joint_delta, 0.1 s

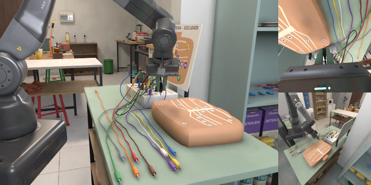R joints 67 37 87 37 51 -92, 306 -448 131, 50 2 -87, -4 100 0, 11. Torso joints 445. Camera -551 -449 342, 96 9 -26, 10 -100 0

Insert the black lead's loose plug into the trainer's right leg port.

R495526502516474482490
